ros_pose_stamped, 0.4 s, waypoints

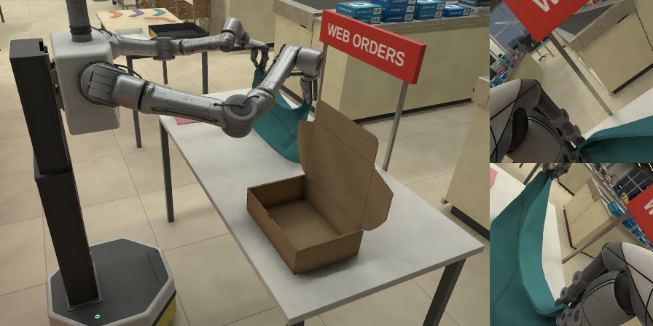R 818 -196 1080, 21 1 -98, 48 87 11, 0, tips 16 39 136, 27 53 135, 7 56 138, -11 52 132. L 816 197 1081, 21 0 -98, -98 0 -21, 2, tips 16 -34 134, 24 -53 135, 6 -52 136, -11 -51 132. Base. Camera -35 -1443 1696, 37 77 -52, 91 -41 3
right_pose: {position: {x: 0.8179, y: -0.1962, z: 1.0803}, orientation: {x: 0.253, y: 0.962, z: 0.030, w: 0.101}}
right_gripper: {position: 0.0000}
right_thumb: {thumb_x: 0.0165, thumb_y: 0.0388, thumb_z: 0.1356}
right_index: {index_x: 0.0269, index_y: 0.0534, index_z: 0.1354}
right_middle: {middle_x: 0.0072, middle_y: 0.0564, middle_z: 0.1380}
right_ring: {ring_x: -0.0111, ring_y: 0.0517, ring_z: 0.1316}
left_pose: {position: {x: 0.8161, y: 0.1970, z: 1.0813}, orientation: {x: -0.702, y: 0.705, z: -0.072, w: 0.074}}
left_gripper: {position: 0.0024}
left_thumb: {thumb_x: 0.0158, thumb_y: -0.0341, thumb_z: 0.1343}
left_index: {index_x: 0.0245, index_y: -0.0532, index_z: 0.1354}
left_middle: {middle_x: 0.0063, middle_y: -0.0522, middle_z: 0.1361}
left_ring: {ring_x: -0.0111, ring_y: -0.0509, ring_z: 0.1316}
base: {forward: 0.0000, left: 0.0000, turn_left: 0.000}

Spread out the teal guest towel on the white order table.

right_pose: {position: {x: 0.8590, y: -0.2166, z: 1.1446}, orientation: {x: 0.253, y: 0.956, z: 0.038, w: 0.146}}
right_gripper: {position: 0.0004}
right_thumb: {thumb_x: 0.0192, thumb_y: 0.0655, thumb_z: 0.1258}
right_index: {index_x: 0.0224, index_y: 0.0415, index_z: 0.1308}
right_middle: {middle_x: 0.0059, middle_y: 0.0447, middle_z: 0.1322}
right_ring: {ring_x: -0.0111, ring_y: 0.0522, ring_z: 0.1315}
left_pose: {position: {x: 0.8566, y: 0.2173, z: 1.1470}, orientation: {x: -0.698, y: 0.700, z: -0.106, w: 0.109}}
left_gripper: {position: 0.0000}
left_thumb: {thumb_x: 0.0185, thumb_y: -0.0559, thumb_z: 0.1274}
left_index: {index_x: 0.0215, index_y: -0.0405, index_z: 0.1299}
left_middle: {middle_x: 0.0054, middle_y: -0.0453, middle_z: 0.1321}
base: {forward: -0.0001, left: 0.0005, turn_left: 0.001}
